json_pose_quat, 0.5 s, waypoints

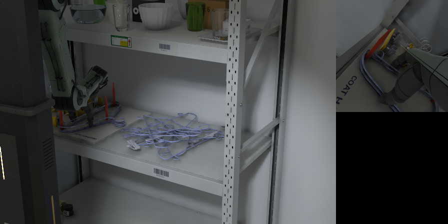R 566 236 40, 12 -3 -99, 20 98 0, 89, tips 20 4 149, 30 112 152, 9 113 150, -13 52 68. Base. Camera -1274 -1101 901, 84 41 -35, 44 -90 -1
{"arm": {"position": [0.566, 0.236, 0.040], "rotation": [0.059, 0.099, 0.993, -0.007], "gripper": 0.089, "thumb": [0.020, 0.004, 0.149], "index": [0.030, 0.112, 0.152], "middle": [0.009, 0.113, 0.150], "ring": [-0.013, 0.052, 0.068]}, "base": [0.000, 0.000, 0.000]}

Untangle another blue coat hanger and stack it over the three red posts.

{"arm": {"position": [0.567, 0.236, 0.034], "rotation": [0.062, 0.099, 0.993, -0.006], "gripper": 0.074, "thumb": [0.019, 0.020, 0.150], "index": [0.030, 0.108, 0.153], "middle": [0.009, 0.100, 0.149]}}
